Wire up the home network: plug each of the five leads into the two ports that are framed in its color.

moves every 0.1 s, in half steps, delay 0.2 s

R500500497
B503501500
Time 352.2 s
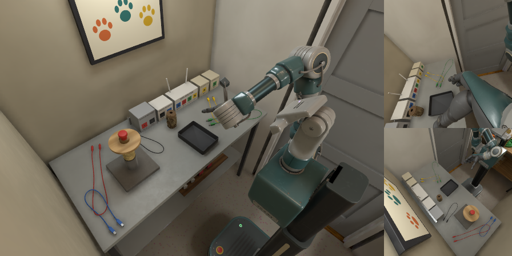C548 R529652412452563561587525542096t515488623i521606624m504606625r487607622l472604602e597594404

B512504500
B524507501
B535511502
B543514502
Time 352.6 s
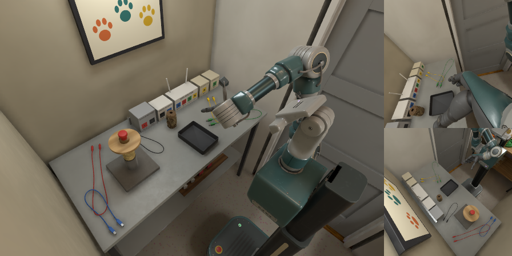C548 R527652413452563561587525542096t515488623i521606624m504606625r487607622l472604602e595594405

B549516502
B551516502
B550515502
B545514502
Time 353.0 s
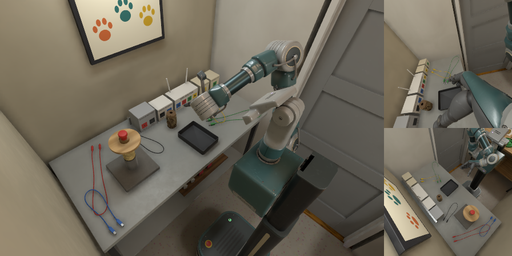C548 R508653423452563561587525543096t515488623i521606624m504606625r487607622l472604602e579594414

B539512502
B530509501
B519506500
R504498496
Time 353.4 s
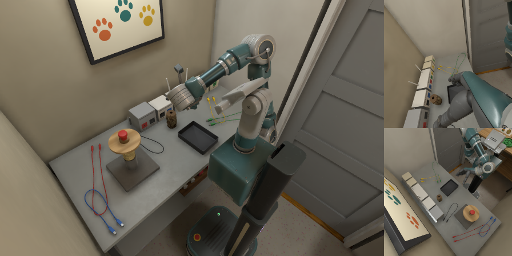C548 R490653432451563560587525543096t515488623i521606624m504606625r487607622l472604602e561594424

hold
hold
hold
hold
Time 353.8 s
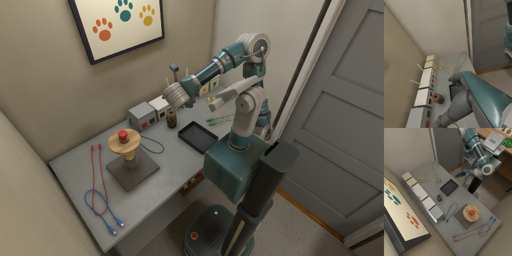C548 R488652433451563561587525543096t515488623i521606624m504606625r487607622l472604602e556594427

hold
hold
hold
hold
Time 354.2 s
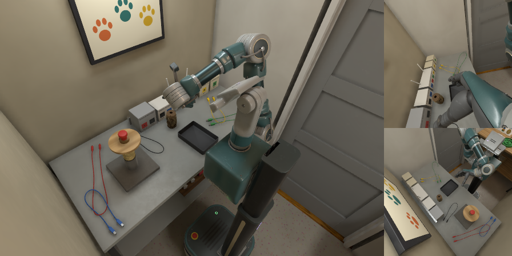C548 R488653434451563560587525543096t515488623i521606624m504606625r487607622l472604602e556594427

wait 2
Ri499500500m500493500r500499500
Ri497500500m500467494r500480501l501492504
Ri495500500m501444473r501448487l503463506
Ri495500500m502449457r502437457l507439486
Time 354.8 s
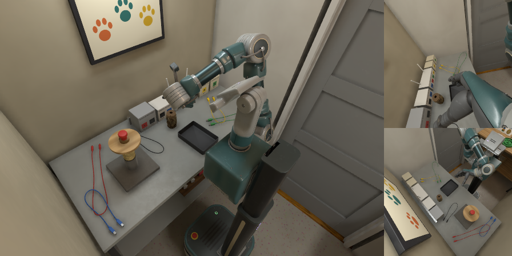C548 R488652433451563560587525543096t515488623i521606624m504605625r487606622l472604602e556594427

Rm501472460r502457447l506446460
Rm501491478r502485460l505472455
Rr501499486l501496473
Rm500499494r500500498l500500491
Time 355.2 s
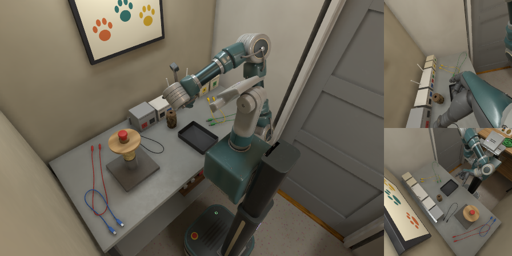C548 R488652433451563560587525543072t515488623i516605624m505545586r489541584l478543590e556594427

Rr500500498
Rr500501497l500500498
Rr500500498
Rr500500499l500500498
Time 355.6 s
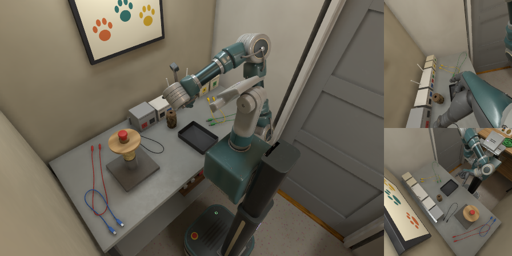C548 R488652433451563560587525543072t515488623i515605624m506543575r490540569l479538563e556594427

Rr500500499l500500498
hold
R503506506t500504501i500491502
R516524533499500501500t500509502i500485502
R528544564496498502500t500511501i500484501
R536554582494498503500t500513500i500488500
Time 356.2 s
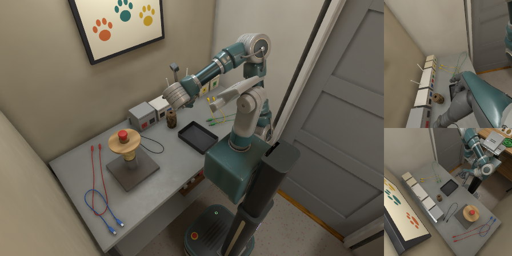C548 R488653434451563561587525543070t515489623i515604624m506543574r490540566l478539560e556594427

R538556583496498502500t500510500i500489500e544526565
R538556580496500502500t500511500i500488500e545528560
R536556579496500502500t500512500i500488500e545534563
R536558582494500500500t500511500i500488500e547540564
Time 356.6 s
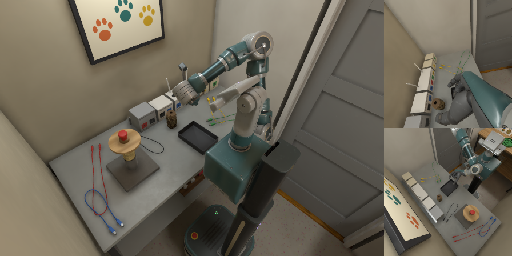C548 R495664450450564558586528544046t515503624i515585626m506543574r490540566l478539560e564599440

R536558582496498499500t500510500i500493500e549560577
R536558582496500499500t500509500i500494500e550570578
R536558582494500497500t500510500i500496500
R532556581494500497500t500501499i500495499e551572560
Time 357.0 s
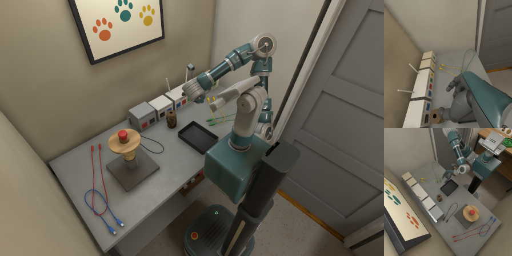C548 R503677468449566555585530543026t515516625i515571626m506543574r490540566l478539560e574608455

R533556579496500496500t501516496i502481494m500500499r500500498l501501498e549578556
R533558582494502495500t500502500i500499500m500501501r500500501l501500500e550584551
R532560581493502493500t501511498i501491498m500501500r500500499l500500499e546584542
R532560581494502492500t499494502i498509503m500500501r500500501l500500501e541584535
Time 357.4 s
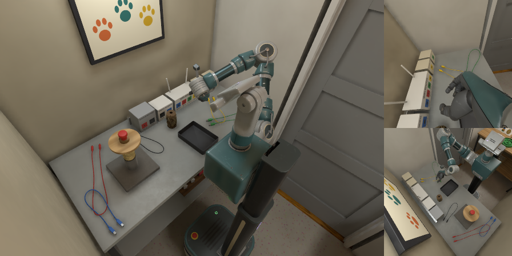C548 R511690486450570552586530542013t515525624i516563624m506543574r490540566l479539559e585624468

R532558581495504490500t500497501i499506501e538582529
R535556581495506487500t499496501e528574523
R538556580497506486500e523562516
R542552579499508486500e515546511
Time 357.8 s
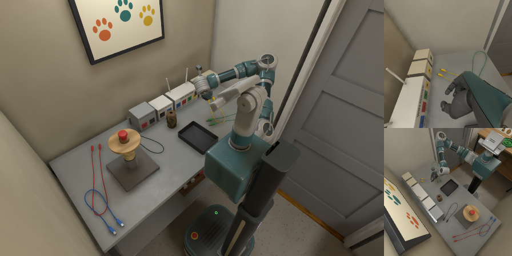C548 R518703504456575549588527539011t515528624i515563625m506543574r490540566l479539560e594641476

R546548577502512483500e506544511
R550546573506516478500e495536512
R551548566507516477500
R540554548506514481500
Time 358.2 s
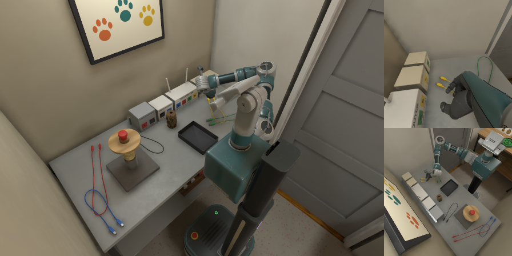C548 R528715522468581550593516533013t515527624i515566625m506543574r490540566l479539560e596652479

R527560530505510486500e479532511
R515560516504506493500e482542511
R506548505
R501524499500500500500
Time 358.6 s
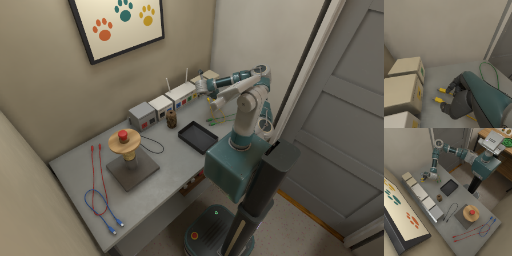C548 R538727533485582555597502524013t515527624i515566625m506543574r490540566l479539560e593658481

hold
R500498497
hold
hold
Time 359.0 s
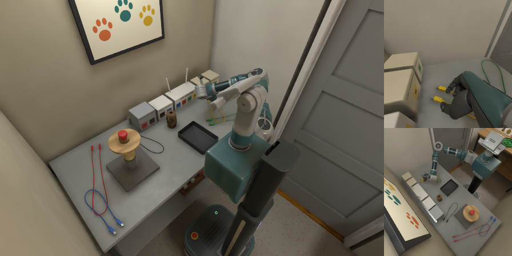C548 R539734534487582556597500523013t515527624i515566625m506543574r490540566l479539560e591662482

hold
R500496494
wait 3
R500500497
R500502500
R500506503
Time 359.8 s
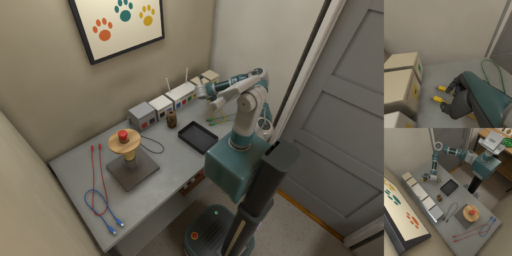C548 R539734534487582556597500523013t515527624i515566625m506543574r490540566l479539560e591662482

R499508504501502499500
R499508504
R499508504
R502508504
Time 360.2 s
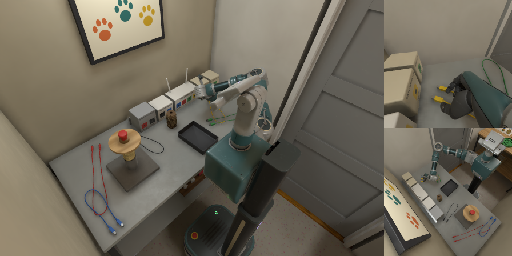C548 R539736535487582556597500522013t515527624i515566625m506543574r490540566l479539560e590663482

R502508504
R500508503
R499506504
R499506504
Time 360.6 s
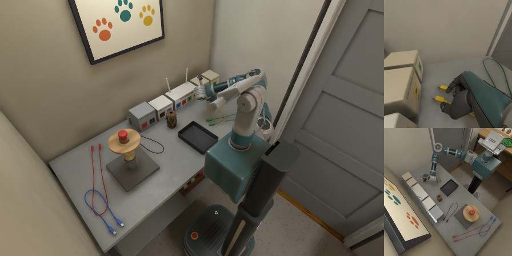C548 R539737536488582556598500522013t515527624i515566625m506543574r490540566l479539560e589664483

R499508504
R500508503
R500508506
R500508506e499516501
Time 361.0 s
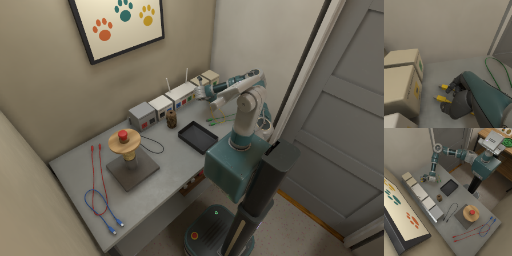C548 R539739538488582556598499522013t515527624i515566625m506543574r490540566l479539560e588664483

R499508501
R500508500
R499508501
R499510501
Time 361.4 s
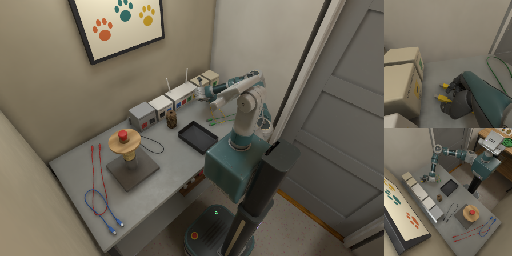C548 R539742539488582556598499522013t515527624i515566625m506543574r490540566l479539560e588667483

R500508500
R500506497
R500504497
R500502497
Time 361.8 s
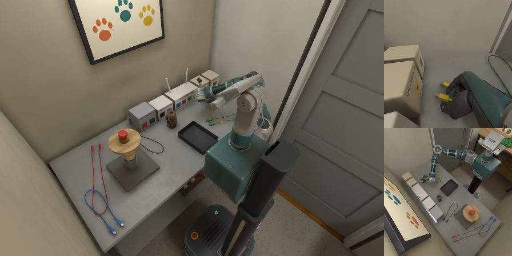C548 R539744540488582556597499522013t515527624i515566625m506543574r490540566l479539560e587668483

R500502497
R500504497
R500498497
hold
hold
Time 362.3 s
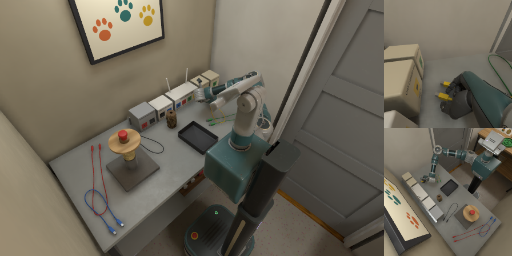C548 R539745540488582556597500522013t516527624i516566625m506543574r490540566l479539560e587668483

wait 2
Rt499499501
Rt499500500i499500500
Rt500504500i500496500
Rt500505500
Ri500496500
Rt499504500i500496500
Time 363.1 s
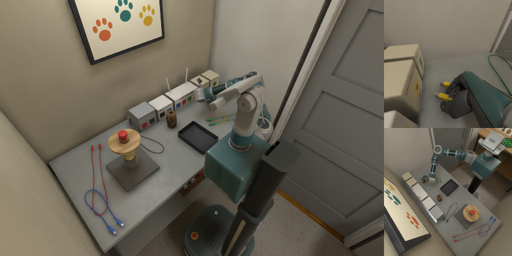C548 R539744540488582556597500522012t515528624i515566625m506543574r490540566l479539560e587668483

Rt499504500i500496500
Rt499505500i500495500
Rt499505500i500495500
Rt499502499i500498499
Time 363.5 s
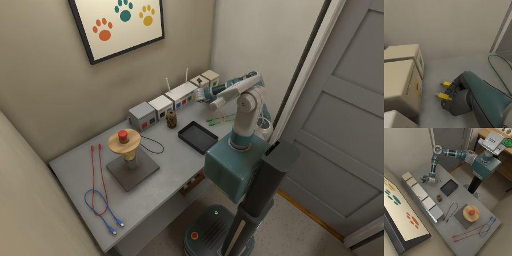C548 R539744540488582556597500522003t516533625i516560625m506543574r490540566l479539560e587668483

Rt501511496i502490496m500500498r500500498l500500498
Rt501519492i503482492m500500497r500500497
Rt501516495i502486495l501500497
Rt500510497i501491497m500500497r500500497
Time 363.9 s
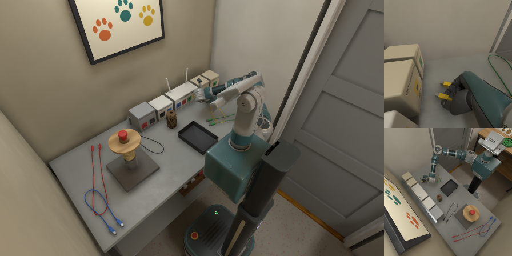C548 R539744540488582556597500522001t516535624i516558625m506543573r490540565l479539559e587668483

Rm500500497r500500497l501501497
Ri502490497m500500497
Rm500500497r500500497l500500498
Rm500500497l500500498
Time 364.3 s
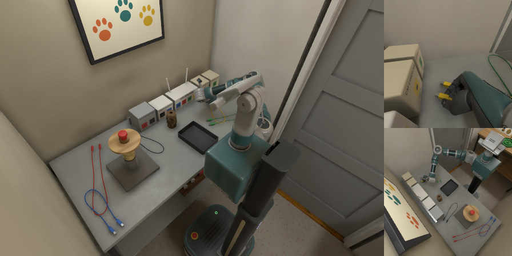C548 R539744540488582556598499522000t516536624i516558625m506544570r490540561l479540556e587668483

Rm500500497r500501497l500500498
R500496497t501511497i501489496m500500497l500501498
R500478497499500501500t502516494i503483493m500500497l500501498
R500454494497500503500t502518494i503482493r499501499
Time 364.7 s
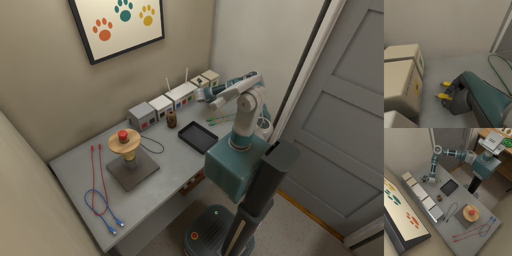C548 R539744540488582556597499522000t515536624i516559625m506544566r490540558l479540553e587668483

R497444486491496510500t502519493i503482493m500501498r499501499l500501499
R492448479484494518500
R490468475478492524500
R486494474477490525500i502481492r500501499
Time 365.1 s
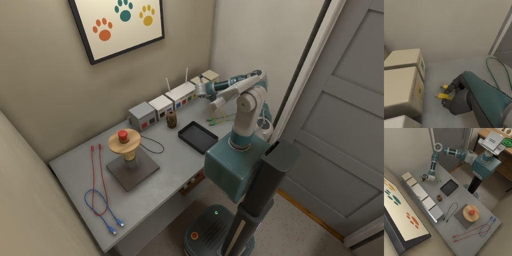C548 R538737539484583553597504523000t515536624i518558625m506544564r490541557l478541552e591665482

R486510477476488527500
R488512478476488527500
R489508482479490526500t504518493
R488504486480490528500
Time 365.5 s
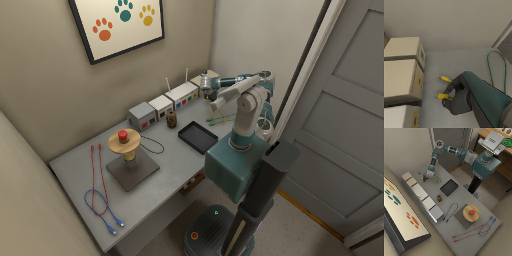C548 R534735533463586535592528528000t515537624i519558625m506545563r490542556l478542551e600665480

R487498494480488531500
R489496498482488532500
R492492500483488531500
R490490502482488529500
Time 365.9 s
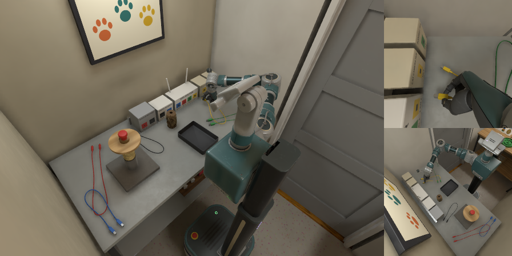C548 R531736530443580519581551528000t516537624i519558625m506545563r490542556l478542551e607667478

R489486506482488529500
R489484509483488531500t505518493
R490484508483488531500
R492484506483490531500
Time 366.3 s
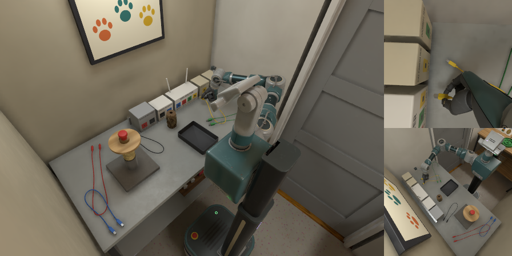C548 R528733531426567503565571526000t516537624i519558625m506545563r490542556l478542551e612669475

R492484506482490532500e501504499
R493486505482490532500e499506501
R496486502482492532500e500508500
R499488499482496532500
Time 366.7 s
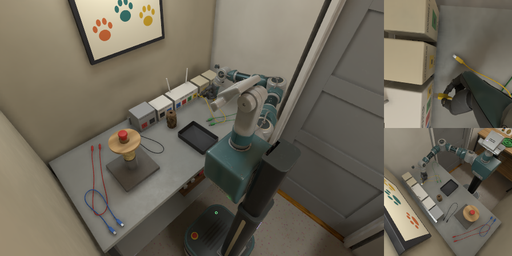C548 R526730533413548490545587520000t517537624i519558625m506545563r490542556l478542551e614670474

R503492494484498532500
R506496487486500533500t505518493
R508510485487504535500
R507526490489506533500
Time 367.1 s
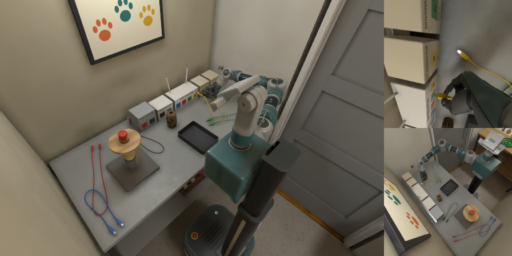C548 R525727533405527483526596511000t517537624i519558625m506545563r490542556l478542551e615672474

R500542497493504523500t504522491i501477490
R494546503495502512500t503518493i500481492
R493532502
Ri503482493
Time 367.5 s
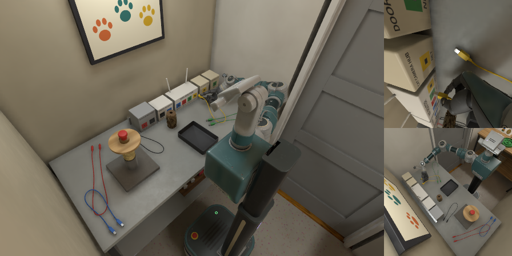C548 R526733532401504485504600503000t519537624i517558625m506545563r490542556l478542551e617676473

R501500496
hold
R500500497500502500500t499517493
hold
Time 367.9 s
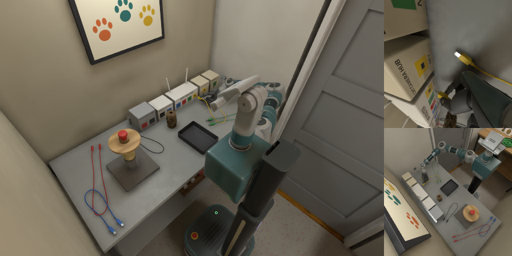C548 R526736532401503485503600502000t521537624i517558625m506545563r490542556l478542551e615678474

R497498497503500500500
R496498499511498499500
R493498502517496499500
R493500505518496498500
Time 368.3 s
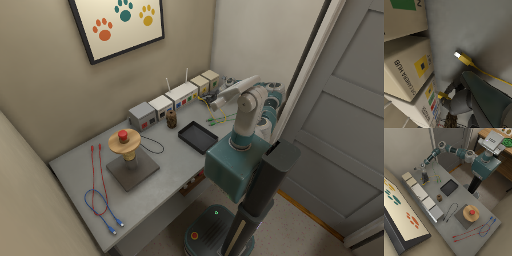C548 R525736532401503485503600503000t519537624i517558626m506545563r490542556l478542551e616678474

R492500503518496498500
R492500503520498499500t500517494i502481492
R492500503517498499500
R493500505
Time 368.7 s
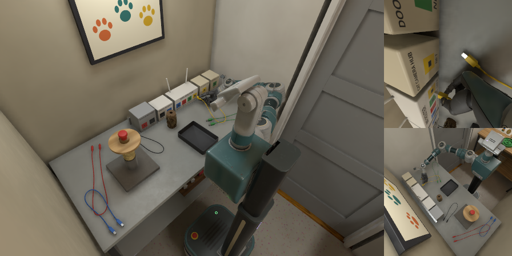C548 R524737533402507483504599517000t519537624i517558626m506545563r490542556l478542551e615678474

R493498505
R492498503
R493496502
R494496503
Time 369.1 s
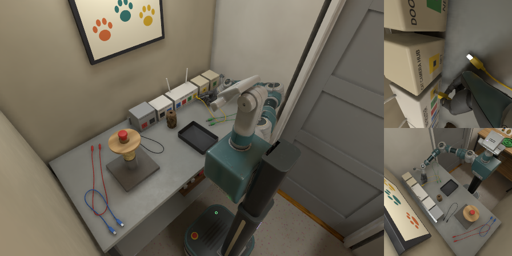C548 R522737535402508482504597522000t519536624i517558625m506545563r490542556l478542551e614679474

R496496504t500519493i503479491
Rt501523491i504475489
Rt502527488i505472486
Rt504531486i507468483
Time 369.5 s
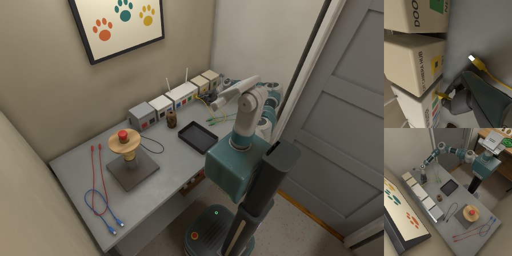C548 R522737536402508483504597522000t517536624i516558625m506545563r490542556l478542551e613679475

R494496497t505534483i508465480
R496496496t505537480i509462477
R502496491
R511496485
R524496476t503535481i508463477
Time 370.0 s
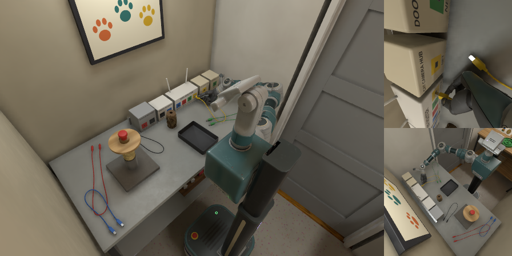C548 R522737536402508483504597522000t517537624i516558625m506545563r490542556l478542551e613679475

R531494475t502528487i506469484m500501499r500501499l500501499
R521496484t501520492i505476489m500501498r500501498
Rt500516494i503481492m500501499r500501499
hold
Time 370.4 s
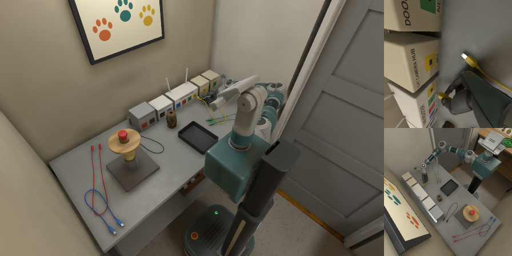C548 R526736532402508483504597522000t517537624i516558625m506545563r490543556l478542551e618678472

hold
hold
R494498500494502500500
R487498505489506501500
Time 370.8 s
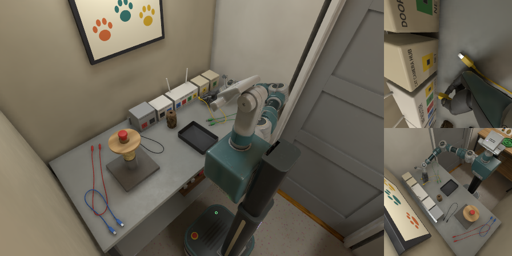C548 R526737532402508483504597522001t517536624i516558625m506546562r490543555l478543550e619678472

R483500509487508499500
R483500509487508499500
R488498508
R493498505497502500500e486498509
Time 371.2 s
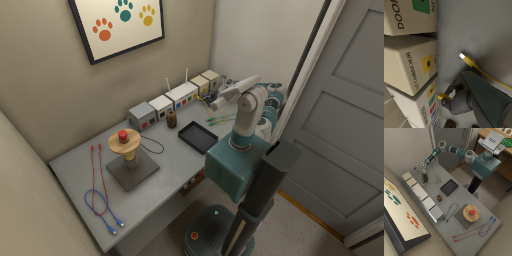C548 R524737533401507486505599516001t517536624i516558625m506546562r490543555l478543550e616678473

R494498503e488496508
R493496505
R493498505
R494498503m500499501r500500501l501499501
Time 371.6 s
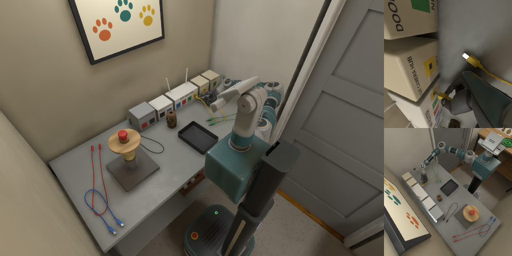C548 R522737535401506488505599512001t517536624i516558625m506546562r490543555l478543550e614678475

hold
Rt500519493i504478491
Rt501523490i505475488
R497498497t502527488i506471485
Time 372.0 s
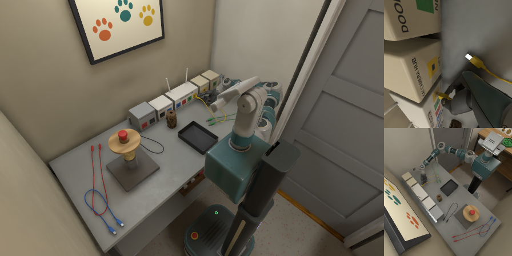C548 R522737536401506488505599512000t517536624i516558625m506545562r490543556l478542551e612678475

Rt503532484i507466480
R496496499t503536481i508463477
R494496503500502500500t503537480i508462476
R496498502501514501500
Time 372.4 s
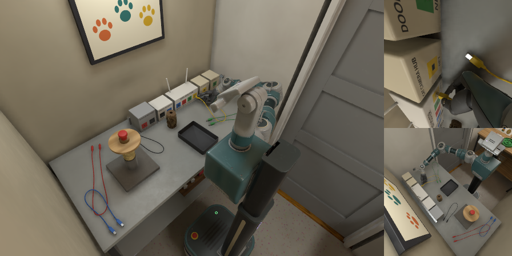C548 R521737536401506488505599512000t517537624i516558625m506545562r490543556l478542551e612678475

R497498497503528503500
R498496493503536503500
R498498496504536501500
R500498497504536501500
